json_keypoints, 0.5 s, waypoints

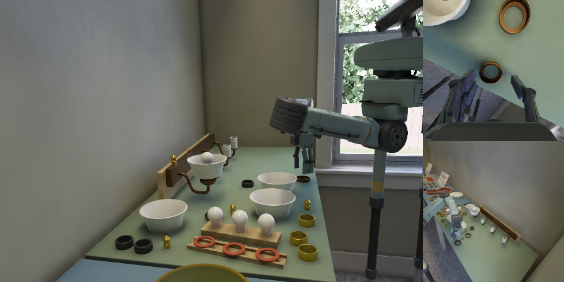R 360 -269 56, 0 0 -100, 4 -100 0, 71. Base. Camera 1021 872 454, -24 -95 -21, -97 25 -5
{"arm": {"points": [360.0, -268.8, 175.8, 358.3, -223.5, 55.8, 362.2, -314.3, 55.9]}, "base": [0.0, 0.0, 0.000]}

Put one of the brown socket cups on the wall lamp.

{"arm": {"points": [359.6, -261.9, 139.4, 358.0, -216.6, 19.3, 361.8, -307.4, 19.4]}, "base": [0.0, 0.2, 0.000]}
